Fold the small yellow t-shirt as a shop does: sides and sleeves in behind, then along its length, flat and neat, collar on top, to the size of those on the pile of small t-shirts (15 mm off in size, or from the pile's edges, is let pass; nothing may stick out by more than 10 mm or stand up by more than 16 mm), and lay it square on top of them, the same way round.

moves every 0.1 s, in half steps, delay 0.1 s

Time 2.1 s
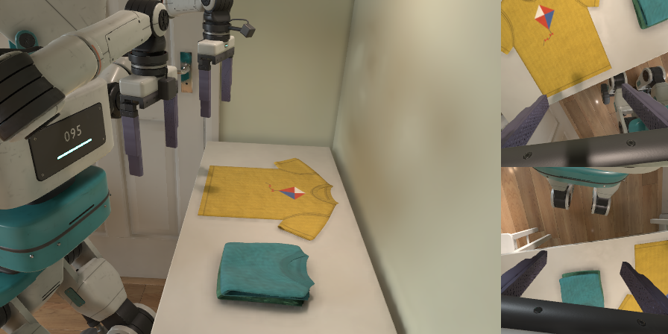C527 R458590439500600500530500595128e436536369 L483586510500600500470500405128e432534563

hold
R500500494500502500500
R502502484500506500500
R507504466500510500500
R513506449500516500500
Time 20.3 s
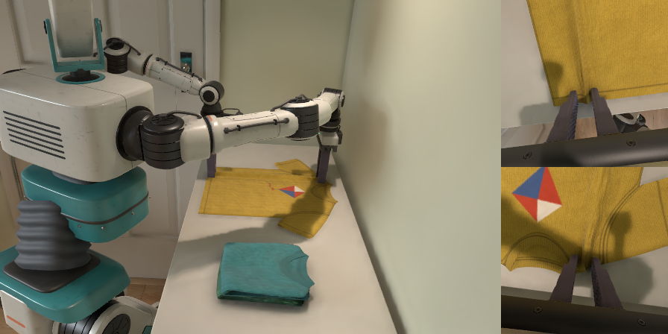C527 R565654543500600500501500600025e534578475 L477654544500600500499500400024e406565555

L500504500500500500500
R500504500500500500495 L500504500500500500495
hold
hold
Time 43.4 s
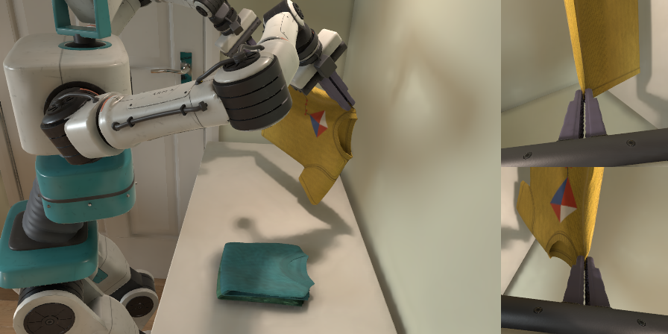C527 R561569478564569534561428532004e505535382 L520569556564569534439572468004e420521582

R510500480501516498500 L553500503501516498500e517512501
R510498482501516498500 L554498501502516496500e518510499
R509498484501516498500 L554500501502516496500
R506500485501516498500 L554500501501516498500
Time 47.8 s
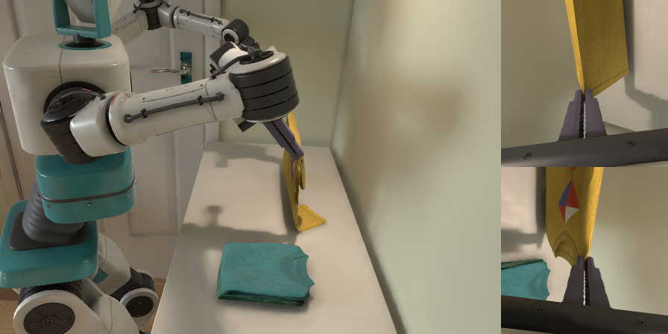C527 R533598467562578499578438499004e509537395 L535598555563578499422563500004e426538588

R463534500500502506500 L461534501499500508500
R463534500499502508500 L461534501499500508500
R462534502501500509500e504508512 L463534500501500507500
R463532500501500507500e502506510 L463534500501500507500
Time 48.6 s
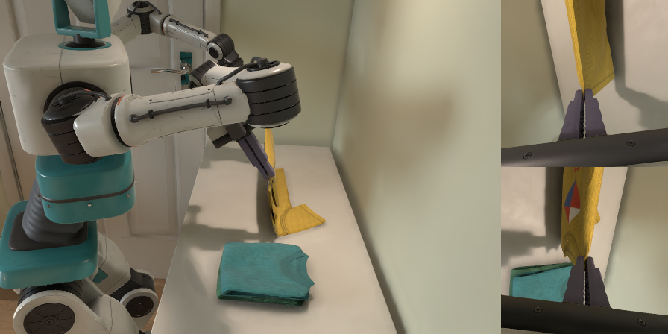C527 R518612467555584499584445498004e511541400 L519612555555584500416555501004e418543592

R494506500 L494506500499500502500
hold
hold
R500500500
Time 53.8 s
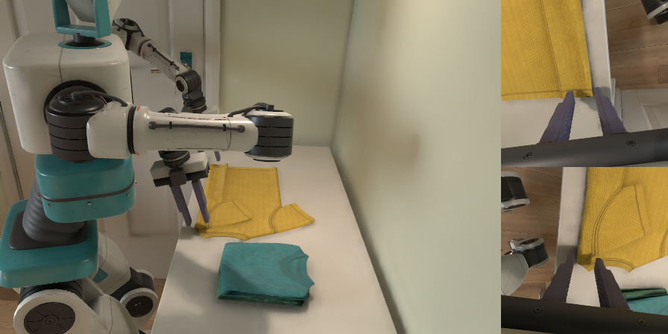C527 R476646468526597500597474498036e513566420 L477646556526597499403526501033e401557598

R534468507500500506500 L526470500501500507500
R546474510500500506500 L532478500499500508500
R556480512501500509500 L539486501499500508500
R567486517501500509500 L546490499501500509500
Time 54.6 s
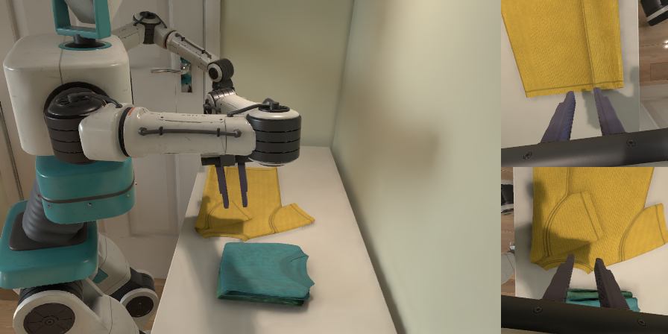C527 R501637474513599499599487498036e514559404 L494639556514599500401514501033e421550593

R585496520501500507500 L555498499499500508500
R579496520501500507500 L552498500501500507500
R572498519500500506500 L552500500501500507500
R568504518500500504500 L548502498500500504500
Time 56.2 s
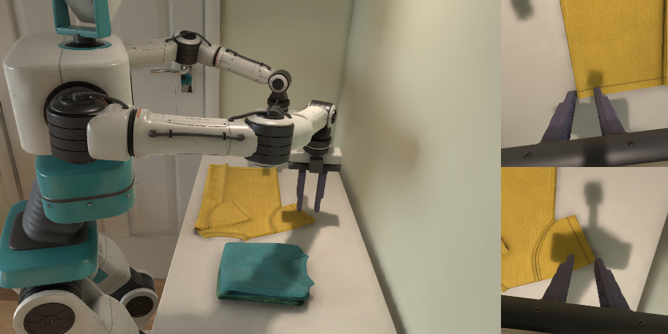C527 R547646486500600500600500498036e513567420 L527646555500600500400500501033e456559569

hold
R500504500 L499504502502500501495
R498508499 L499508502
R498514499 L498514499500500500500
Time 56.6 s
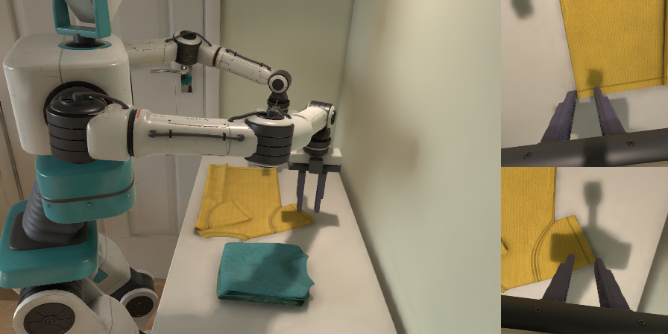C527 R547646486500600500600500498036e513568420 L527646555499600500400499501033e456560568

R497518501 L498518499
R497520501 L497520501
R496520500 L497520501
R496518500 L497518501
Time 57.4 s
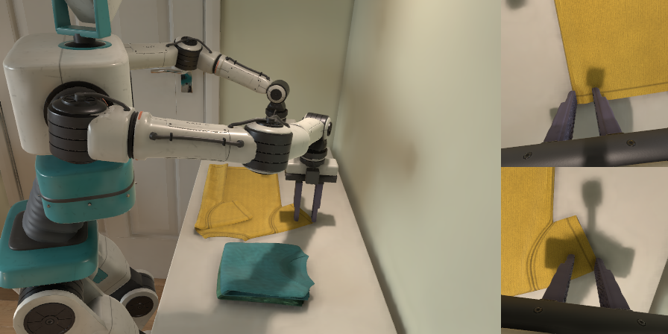C527 R546654486500600500600500498036e513571420 L526654555500600500400500501028e456564568

L500504500
R500506500
hold
R498504499499500502493 L500504500500500500495
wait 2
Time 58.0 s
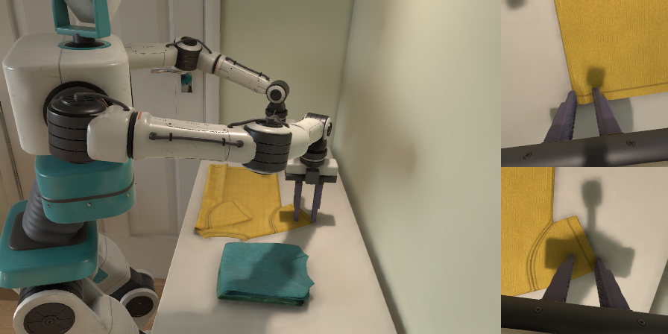C527 R546654486500600500600500498036e512571420 L526654555500600500400500501028e456564568

R498506499500498500504
hold
R498504499 L500504500
R498504499499500502496 L500504500500500500497
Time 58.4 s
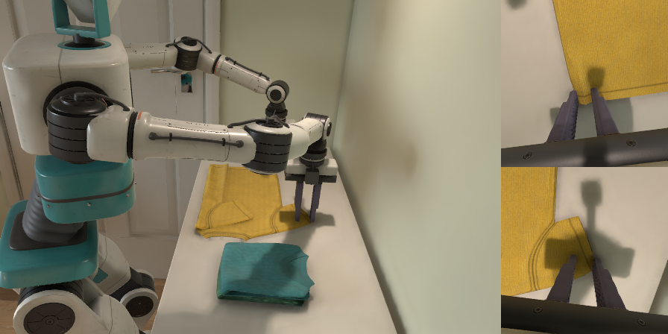C527 R546654486500600500600500499030e512572420 L526654555500600500400500501023e456564568

R496506498 L497504501500500500497
R494506500500500500490 L496504500500500500495
R492504499 L496504500
R494504500499500502494 L496504500500500500490
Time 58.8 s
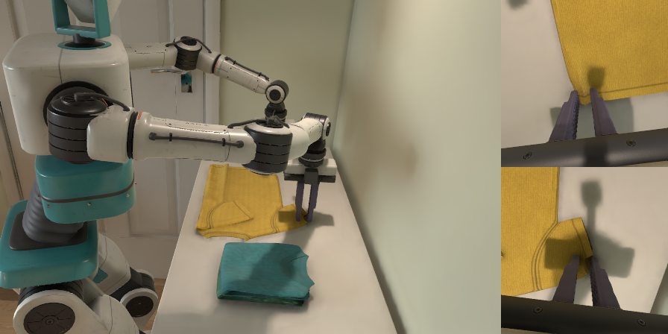C527 R545654486500600500600500499020e513571420 L526654555500600501400500501020e456564569

R494506500 L496504500500500500490
R494506500500500500495 L494504500
R492506499e500502494 L494504500499500502497e499494502
R492504499499502502497e500496496 L493504501
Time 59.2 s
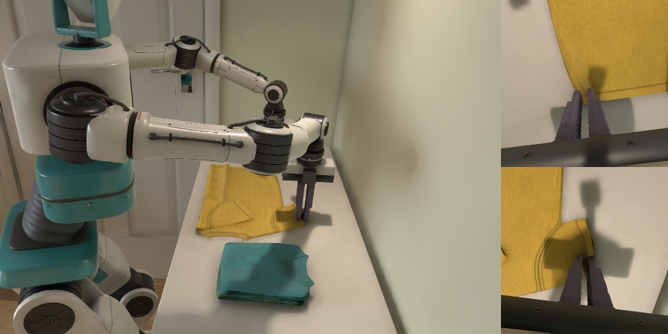C527 R544654486501600500600499499009e513571419 L525654555500600501400500501010e455563570

R492506499e500496500 L495504502500500500496
R492506499 L495504502
L495504502
R496504498 L496504500
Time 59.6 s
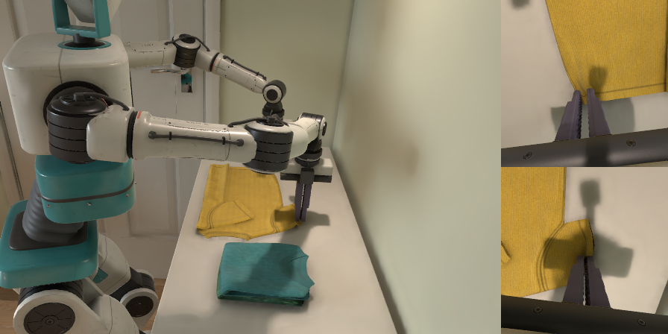C527 R542654486500600500600500498004e513571419 L524654555500600500400500501010e454562570

R496504498
L497504501499500502495
hold
hold
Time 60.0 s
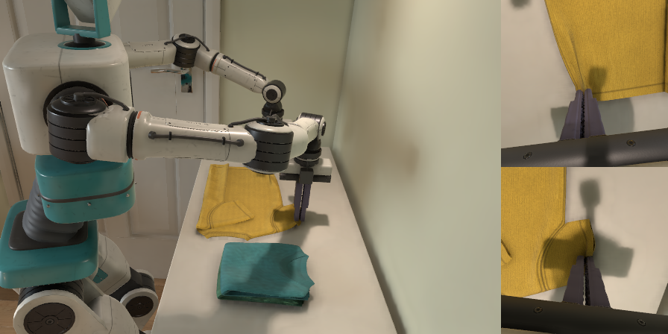C527 R542654486500600500600500498004e513571419 L523654555500600500400500501002e454562571

hold
R498502499 L498502499500500500500
R498496499498500499500 L498500499499500497500
R498486499499500497500 L497496501500500496500
R496476498500500496500 L497492501500500494500
R494466500500500494500 L497486501499500491500
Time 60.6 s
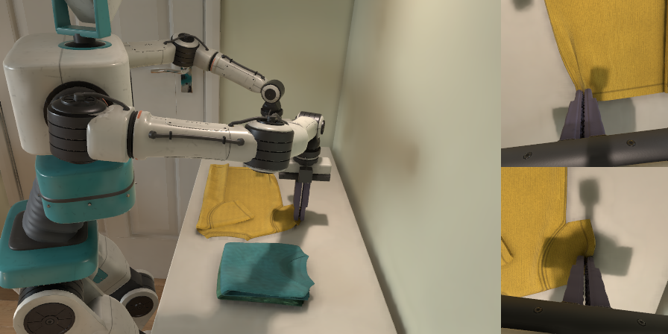C527 R541652486501600499600499498004e513570418 L523653555501600500400501501002e453562572

R487460501500500494500 L496482500500500489500
R480456501500500494500 L493480501501500487500
R474454500500500494500 L489480500499500487500
R465454501499500491500 L486480498499500487500
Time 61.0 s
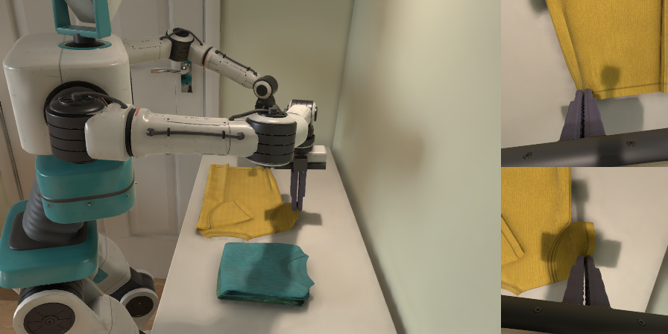C527 R539644486506600500600494498004e514565415 L522650555509600501400509501002e448558577

R459456500499500491500 L483480499500500485500
R452460500499500493500 L481480499500500485500e461478527
R448466500499500493500 L478482500499500487500
R444472500499500493500 L477486499499500487500
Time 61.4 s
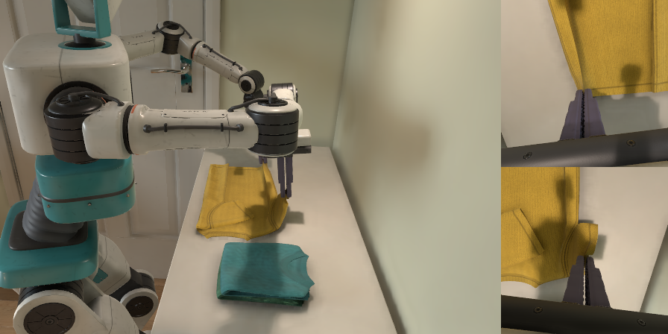C527 R530634486512599500599488498004e514559412 L518645555521598500402521501002e440554583

R444478500500500494500 L475488498499500487500
R439484501501500492500 L475490498500500485500
R439492501499500491500 L474492500500500485500
R439500501499500493500 L474496500499500487500
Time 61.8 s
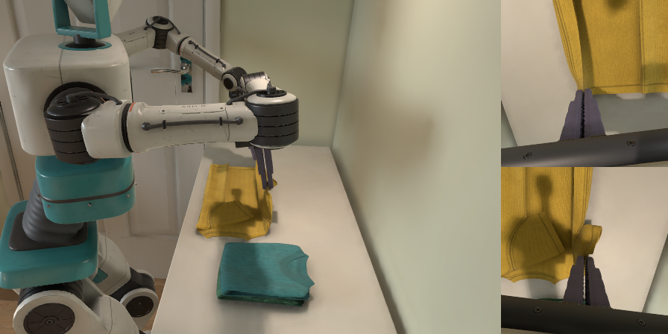C527 R517629486519598500598481498004e514555412 L513642555531595500405531501002e430553589

R439506501499500493500 L477500499499500487500
R444512500499500493500 L477504499500500485500
R445518501499500493500 L477506499500500485500
R450526501500500494500 L478508500500500485500
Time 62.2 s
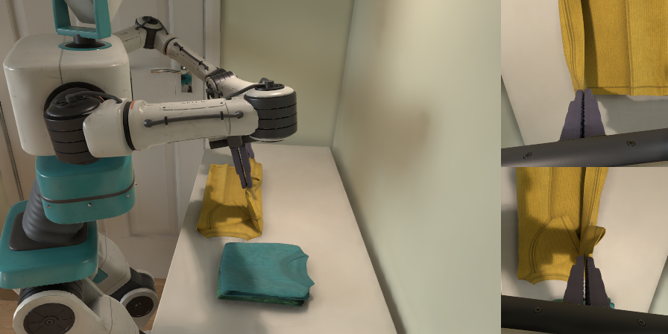C527 R504630486525597499597475498004e513554417 L508642555542591500409542501002e421554593

R454532501501500492500 L481510499500500485500
R463536500499500491500e494510536 L486512498500500485500
R470540500499500493500 L487514499499500487500
R478540502500500494500 L492516499499502487500
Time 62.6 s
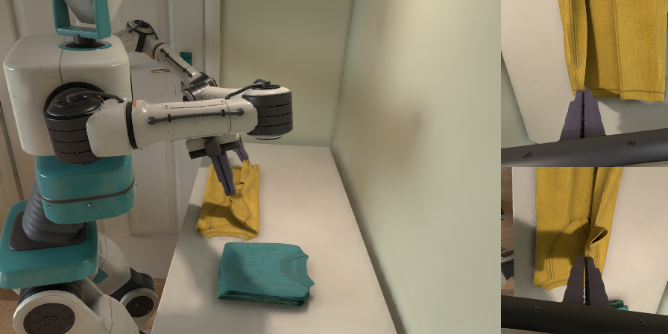C527 R494637486531595499595469498004e512556424 L504644555552586500414552500002e412558596

R485538500500500494500 L494516500500500489500
R491532501500498496500 L496512498499500491500
R496526500500500496500 L498508499499500491500
R497520501 L498508499500500494500
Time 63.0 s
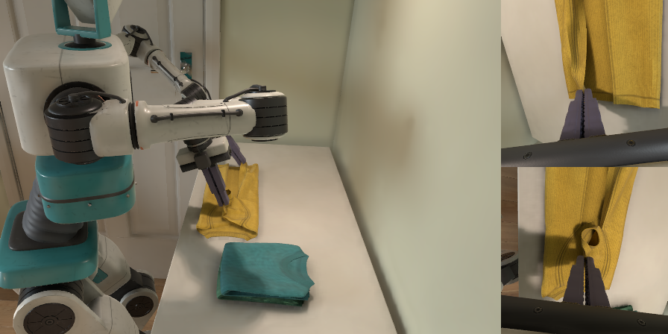C527 R491645486535593499593465499004e511560430 L502647554559581499419559500002e408562597

R500512500501500498500
L501502503501500498500
hold
R500500500
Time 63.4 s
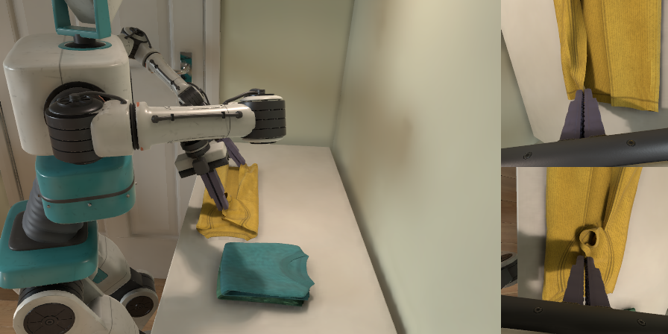C527 R491648486537593499593463498004e510562431 L502648554561579499421561501002e407563597

hold
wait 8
R494500500500500504512 L496500498500500506512
R489500500500500511522 L494500500500500515518
R487500499499500513500e504500491 L494498500501500518500e523474497
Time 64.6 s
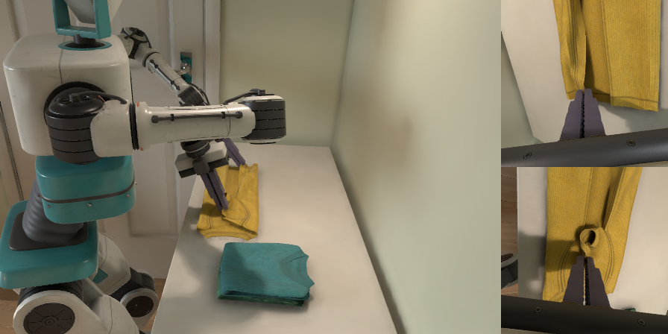C527 R490648487536593499593464498004e511562431 L502648554560580499420560500002e407563597

R489500500499500513532 L492498499499500517524
R488500502501500513500 L490500502500500515500
R488500502501500513513 L491500501500500515506
R489500500501500513500 L491500501501500518500
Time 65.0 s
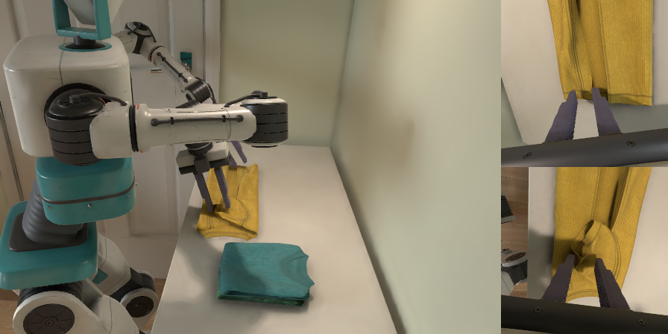C527 R487648487526596499596474498036e511563428 L500648555549587499413549501026e412559596

R487500499501500513506 L492498499501500518504
R487500499499500513500 L492500499499500517500
R489500500500500511500 L494500500500500515500
R493500501501500507500 L496500500501500509500
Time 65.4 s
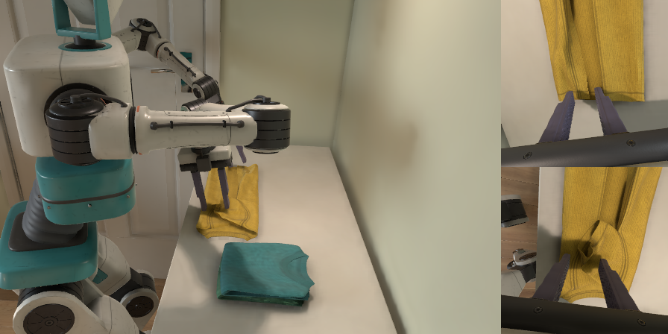C527 R485648486517599499599483498050e512564425 L498648554538593500407538501036e416556595

hold
hold
hold
hold
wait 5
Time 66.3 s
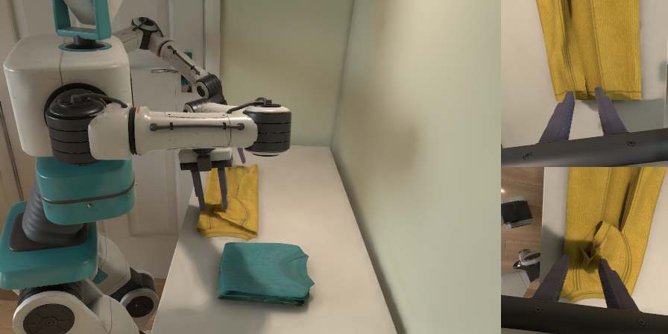C527 R484648487514599500599486498050e512564424 L497648554534594500406534501036e418555594

R499502502499500502500
R497504503500500506500
R491508505500500511500
R491508507499500513500
R486506507500500511500
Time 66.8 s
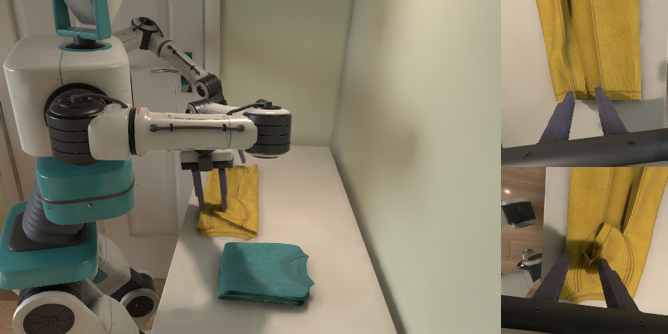C527 R483649487510600500600490498050e512566423 L497648554534594500406534501036e418555594

R484504506501500507500
R483502504500500504500
R481500503500500504500
R480500502500500504500
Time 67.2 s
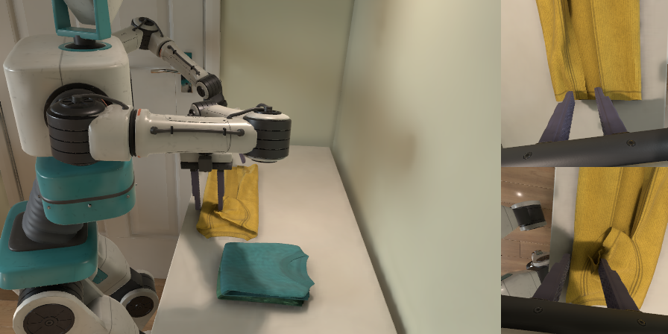C527 R480650489503600500600497498050e512567424 L497648554534594500406534501036e418555594

R480502502
R480502501498500504500
R480500501
R481498503501500503500
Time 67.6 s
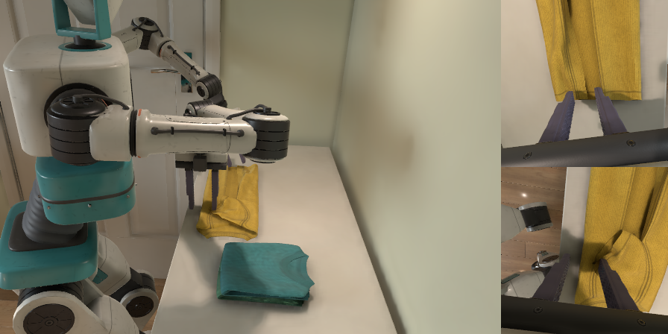C527 R476650489501600500600499498050e512569425 L497648554534594500406534501036e418555594

R481500503
R484500502
R484498502
R487498501
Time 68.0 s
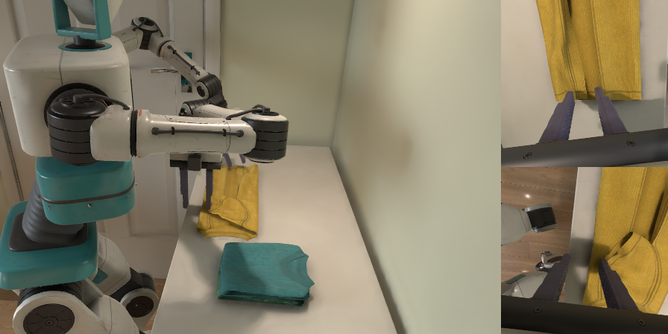C527 R472650490500600500600500498050e511569427 L497648554534594500406534501036e418555594

R491500501
hold
hold
hold
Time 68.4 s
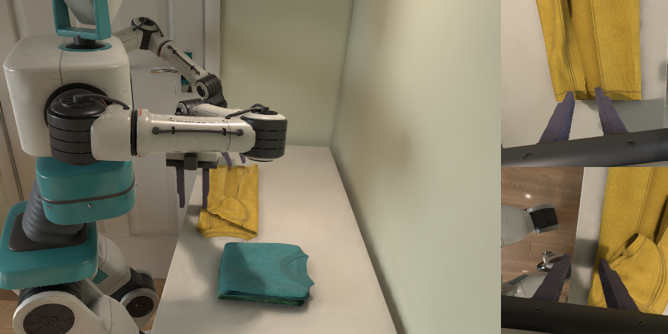C527 R470649490500600500600500498050e511569428 L497648554534594500406534501036e418555594

R501500498 L501500498
L503500497 B500500502
R501500498 L503500497500502500500 B500500505
R502500496 L503500497 B500500507
R502500494500502500500 L507500494500502500500 B500500509
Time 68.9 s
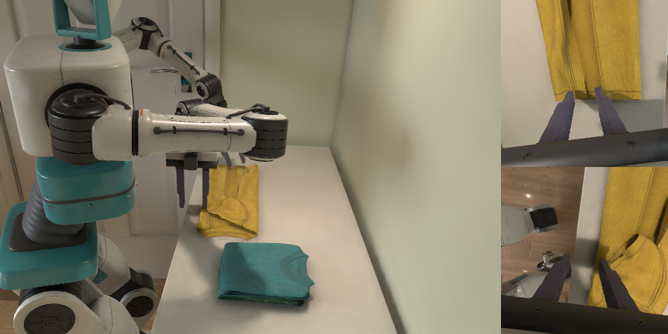C527 R470649490499600500600501499050e511569428 L497648555534594500406534501036e418555594

R504500495500504500500 L510500491500502500500 B500500512
R505500493500504500500 L512500488500504500500e518492494 B500500514
R504500491500504500500 L514500486500504500500 B500500515
R505500487500506500500 L518498484500506500500 B500500517
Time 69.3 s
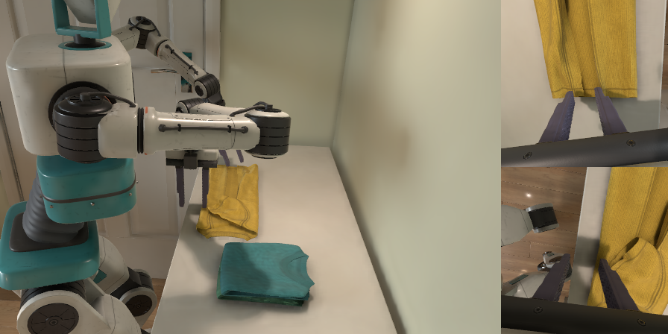C527 R469649491499600500600501500050e513569431 L496648556534594501406534499036e416554594

R506500485500506500500 L519500480500506500500 B500500519
R506500485500506500500 L522500479500506500500 B500500520
R509500484500508500500 L524500478500508500500 B500500521
R510500482500508500500 L525500476500508500500 B500500522
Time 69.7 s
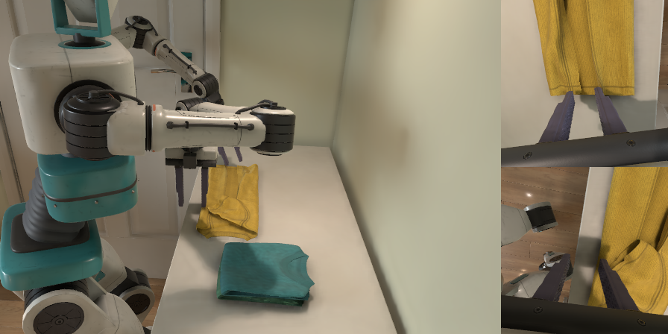C527 R469649492499600500600501501050e515569434 L495648557534594501406534498036e414554593

R510500482498508499500 L528500475500508500500 B500500523
R510500480498508499500 L529500471498508499500 B500500524
R508500480500508500500 L529500471498508499500 B500500524
R509500478500510500500 L529500471500510500500 B500500523
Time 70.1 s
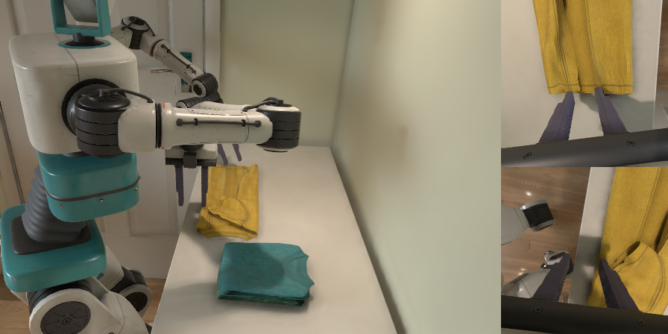C527 R469649492500600500600500502050e518569437 L494648558534594501406534497036e411554591

R509500478500510500500 L532500470500510500500 B500500523
R511500479500510500500 L532500470500510500500e537496485 B500500522
R510500480500508500500 L531500472500510500500 B500500522
R510500480500508500500 L531498472500508500500 B500500521
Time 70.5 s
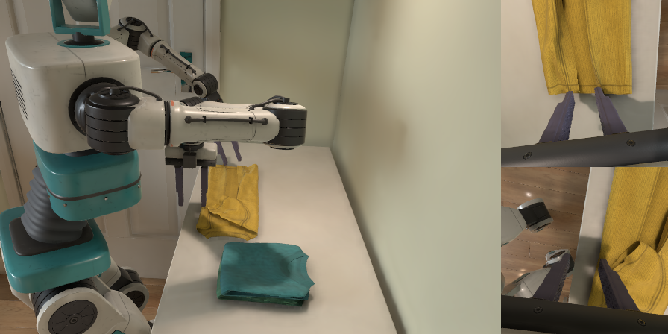C527 R469649492500600500600500501050e522568440 L494648558533594501406533498036e410554588

R510500480500508500500 L529500473501508498500 B500500519
R508500480500508500500 L526500474501508498500 B500500517
R508500482500508500500 L525500476500508500500 B500500516
R507500483498506499500 L524500478500506500500 B500500514
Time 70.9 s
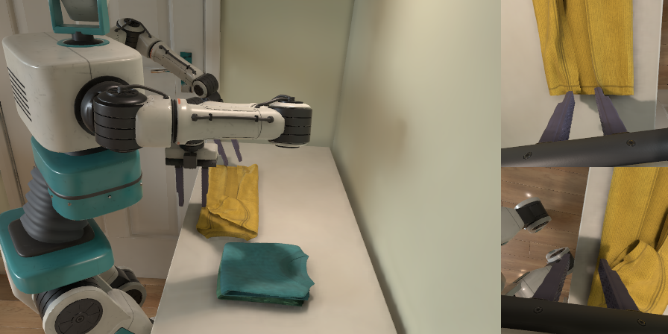C527 R469649491500600500600500501050e524568442 L495648557534594501406534498036e409555586

R508500486498506499500 L521500481500506500500 B500500512
R507500488500506500500 L520500484500506500500 B500500510
R505500489500506500500 L518500484500506500500 B500500508
R504500491500504500500 L512500486 B500500505
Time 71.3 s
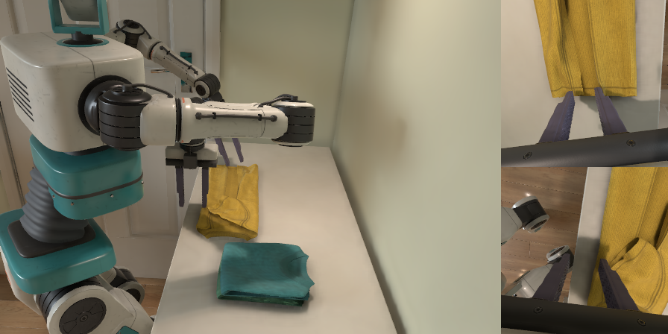C527 R469649491500600500600500500050e526568443 L496648556534594500406534499036e409556584

R505500493500502500500 L509500489500502500500 B500500503
R502500494500502500500 L508500492500502500500e509494495
R502500496500502500500 L507500494498502499500
L506498496
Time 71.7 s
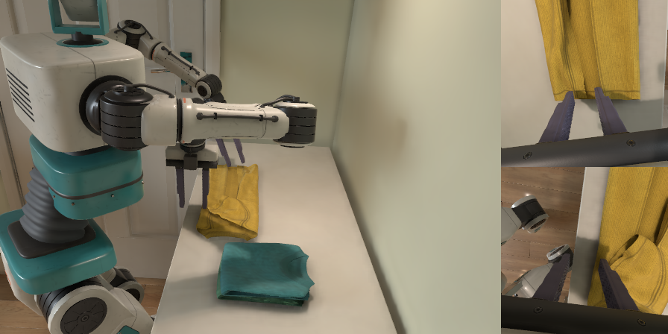C527 R470649490500600500600500499050e527568443 L497648555534594500406534500036e410556582

R501500498 L503500497500502500500
hold
hold
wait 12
R502496501500502500492 L500498500499498502506
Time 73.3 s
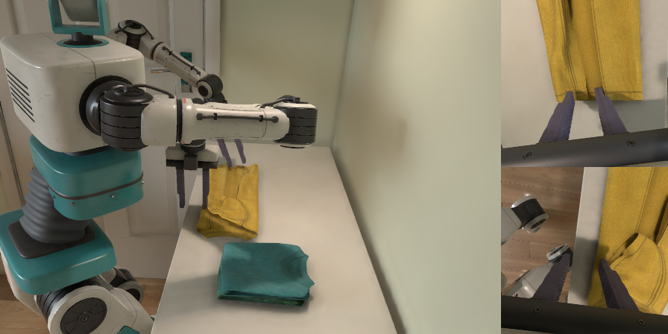C527 R470649489500600500600500498050e527569442 L498648554534594499406534501036e411556582

R502492501500506500500 L500494500499496502500
R504488502500510500500 L498490499498492504500
R508482501500512500500 L496486500496488505500
R511476505500516500500 L496480500495482507500
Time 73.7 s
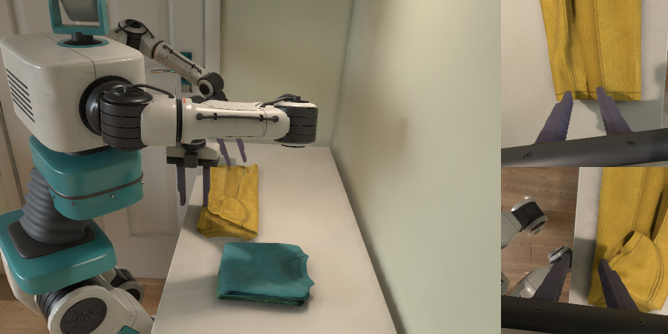C527 R470647490500600500600500493047e527568442 L497646554531595500405531497042e412555582

R512474507500520500500 L493478501494480508500
R516474509500524500500 L491478501494478510500
R519474512500526500500 L491480501494476510500
R522478515500526500500 L493480501495476511500
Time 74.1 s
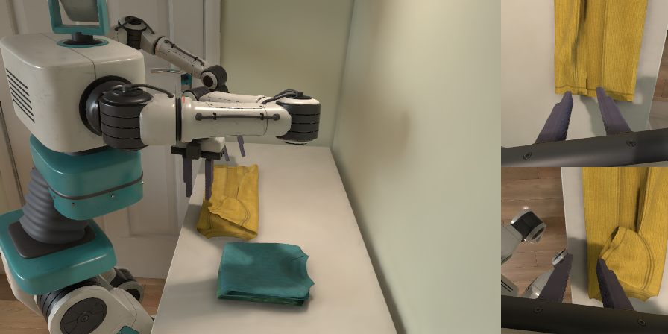C527 R474642491500600500597500477042e528565440 L496642554525597500405525480042e412553581

R524484516500526500500 L491482501495476511500
R528488520500526500500 L489488500494476510500
R533490525500528500500 L489492500494474508500
R538490529500528500500 L487494499495472507500e504486495
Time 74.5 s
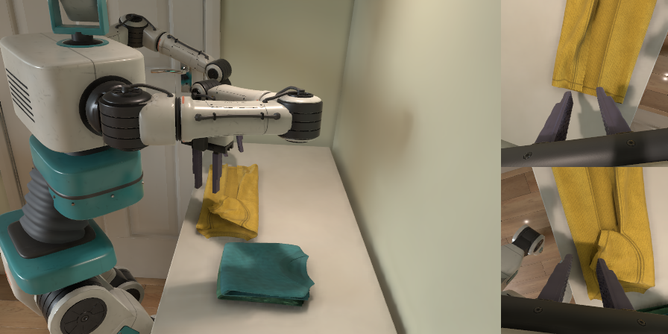C527 R479638495499600500591501458042e528563438 L494638554518598500409516462042e414551580

R543492533500528500500 L487494501497470507500
R545492538500528500500 L485494500497470507500
R545492543500528500500 L483496499498470506500
R544492544501528498500 L480496501498470506500
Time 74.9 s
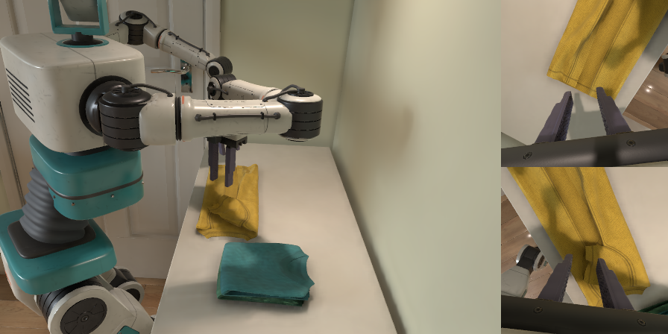C527 R489636503499600500579501439042e528563439 L491637554513599500419511442042e415549579

R544494544501528498500 L478496500498470506500
R544496546500528500500e495492522 L480496501498470506500
R541496547500526500500 L480496501498470506500
R537496548501526498500 L481498499497470507500
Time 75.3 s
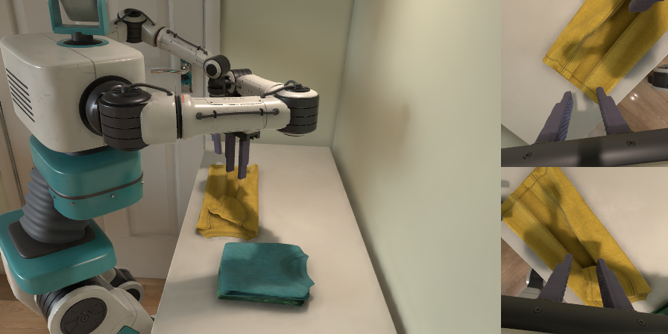C527 R499635513499600500565500424042e527562443 L486636554509600502435507425042e413547579

R531496545501528498500 L481498499497470507500
R525498545501528498500 L485498500498470506500e499488497
R519500543501526498500 L487498501498470506500
R513502542503524499500 L490500498498470506500
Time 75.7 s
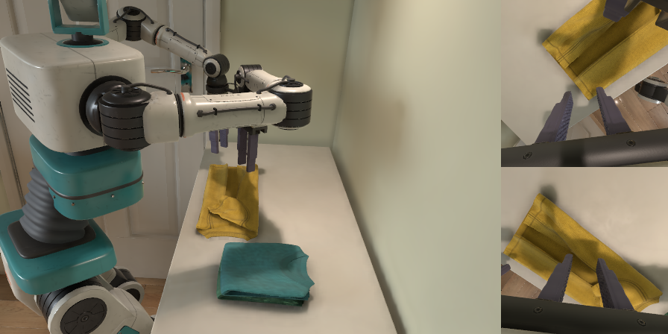C527 R505634523500600500548500412042e525561450 L482636554504600501453503412042e413546579

R511504541502524501500 L492500499498470506500
R511508541500522500500 L494502498496474505500
R510510543501520498500 L499504497497480503500
R508512542501522498500 L499506497500482500500
